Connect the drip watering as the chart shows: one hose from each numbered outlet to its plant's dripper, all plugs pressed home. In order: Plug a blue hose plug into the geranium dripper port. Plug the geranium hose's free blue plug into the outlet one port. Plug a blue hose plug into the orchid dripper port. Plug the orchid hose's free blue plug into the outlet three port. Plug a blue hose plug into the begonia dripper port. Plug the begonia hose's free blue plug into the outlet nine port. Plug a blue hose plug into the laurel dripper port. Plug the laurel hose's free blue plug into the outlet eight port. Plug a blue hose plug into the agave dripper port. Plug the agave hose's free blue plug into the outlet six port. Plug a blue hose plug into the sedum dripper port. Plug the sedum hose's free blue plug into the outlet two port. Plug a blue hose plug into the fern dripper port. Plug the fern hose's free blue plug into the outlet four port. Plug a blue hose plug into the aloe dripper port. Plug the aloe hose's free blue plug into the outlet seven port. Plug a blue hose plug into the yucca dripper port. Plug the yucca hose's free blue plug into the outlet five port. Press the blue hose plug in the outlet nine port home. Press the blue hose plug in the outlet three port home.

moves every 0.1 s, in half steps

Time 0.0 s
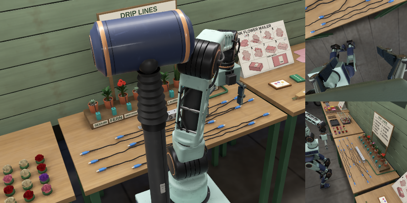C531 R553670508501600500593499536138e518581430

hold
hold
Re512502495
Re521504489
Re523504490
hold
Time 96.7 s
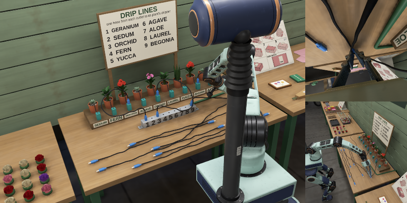C531 R597738648558570542442500581019e576633552

R493508518
R497506508
R502506502
hold
hold
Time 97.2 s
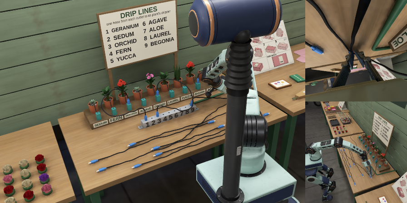C531 R596739649558570542441500581019e575636554

hold
R504500500
hold
hold
hold
hold
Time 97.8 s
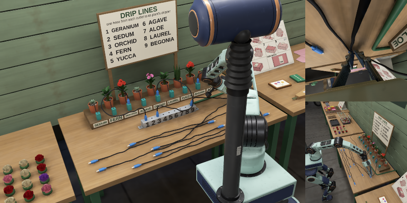C531 R596739649558570542441500581019e575636554

R489488489
R472476476e497470486
R460458465
R463446461500500500512
R473428464
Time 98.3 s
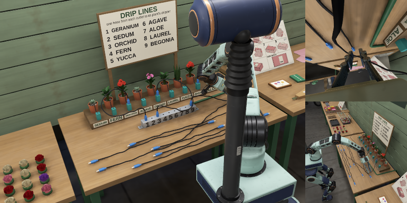C531 R588729641558569543441499581028e573627549

R488420469
R499450482
hold
R500502500
hold
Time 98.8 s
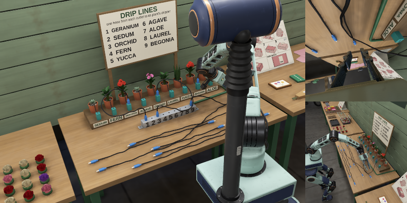C531 R587720638558570542441500581034e573618544

hold
hold
R500500502
hold
hold
hold
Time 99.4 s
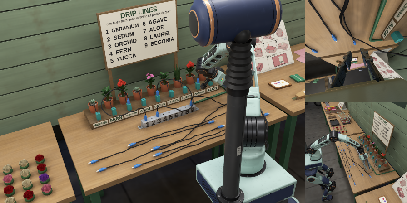C531 R587720638558570542441500581034e573618544

hold
hold
hold
R512518507
R525536514
R531546518e517532519
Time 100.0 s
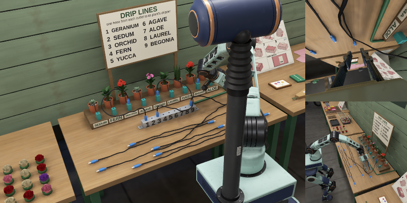C531 R590724640558570542441500581034e574621546

R527542518e517532517
R527542516
R527540516500498500488
R523534514
R517526511
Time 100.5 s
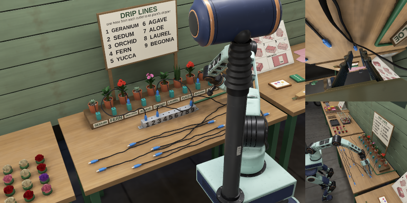C531 R597735644558570542441500581022e577630550

R509520509
R506520504
R502516502
R500512500
R500508500
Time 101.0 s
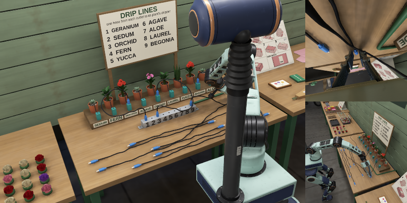C531 R599740646558570543441500580022e577633552

hold
hold
R502502500500500500490
R502502500500500500490
R502502500500500500490
R500500500500500500486
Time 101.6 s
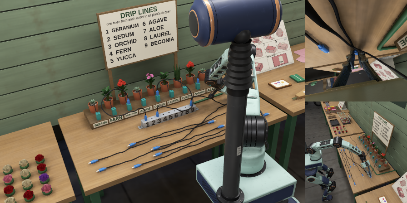C531 R599740646558570543441500580013e577633552

hold
hold
hold
hold
R507482486
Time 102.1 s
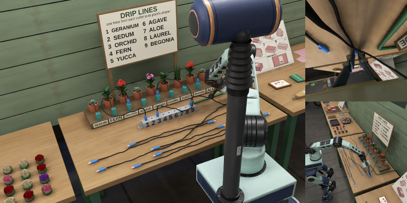C531 R599740645558570543441500580012e577633552

R512460469502502502500
R513438457502504506500e523434460
R511424453501508512500e528426448
R504406452503516520500e527420438
R489394455506524527500e523420432
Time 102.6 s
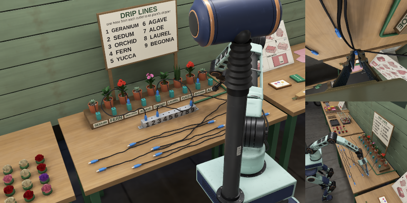C531 R601722634554573541446492584012e582615540

R473390464506528532500
R458398475505528536500
R443404488507530539500
R434412495509530539500
R428422503509532541500
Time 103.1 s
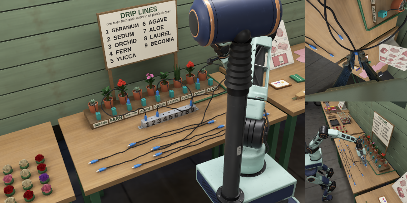C531 R589695628537586536477471593012e585600525

R423430506509532543500
R417440510511532543500
R413446512511534545500e501496492
R409456513511534545500e500500498
R410464517511534545500
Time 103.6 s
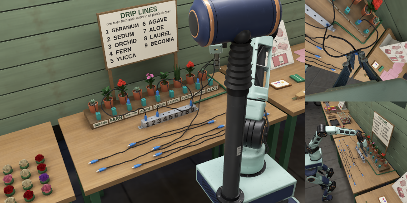C531 R567679630512592537521461590012e584598522

R406470517511534545500
R404478517511534543500
R402490519511532543500
R400500521511532543500
R400516523511532543500
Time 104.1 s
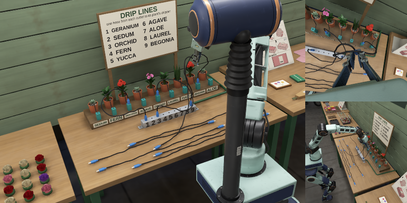C531 R540675636488588547562470572012e580598522

R402530523511532541500
R408550523511530539500
R414568522511528537500
R430586521510526533500
R445600518508522529500
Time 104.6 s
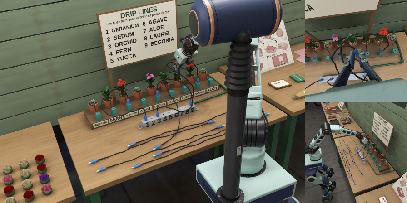C531 R516690642474575561587491549012e569601528

R465600515507516521500
R481590513503510512500
R489574509502504506500
R496558506
R500532502
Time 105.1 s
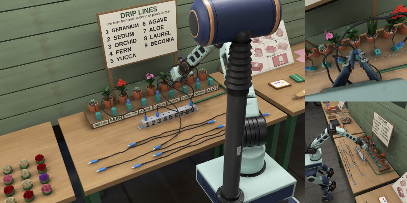C531 R509712646470570565591500542012e558609536

hold
R500502498500500498500
R500500500
hold
hold
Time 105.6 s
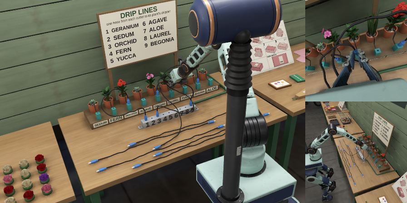C531 R510713646471570565591499542012e556609537

hold
hold
hold
hold
hold
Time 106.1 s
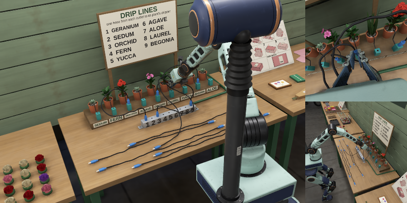C531 R510713646471570565591499542012e557609537

hold
hold
hold
hold
hold
